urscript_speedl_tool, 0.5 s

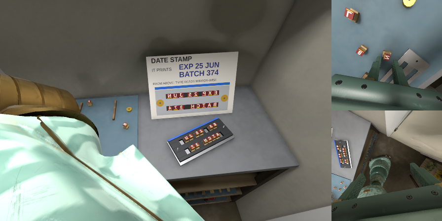R 453 136 25, 1 100 1, 69 0 -72, 110. L -440 600 359, -1 100 -1, -87 -1 -50, 27. Base. Head 46 51. Camera 669, 0 77 63, 100 0 0

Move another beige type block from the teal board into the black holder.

speedl(in_tool([0.000, 0.000, 0.000, 0.00, 0.00, 0.00]), a=5) # right
rq_move(0) # right
speedl(in_tool([0.002, -0.004, 0.062, 0.00, 0.00, 0.01]), a=5) # left
rq_move(192) # left
set_base([0.000, 0.000, 0.000])
set_head([0.00, 0.00])
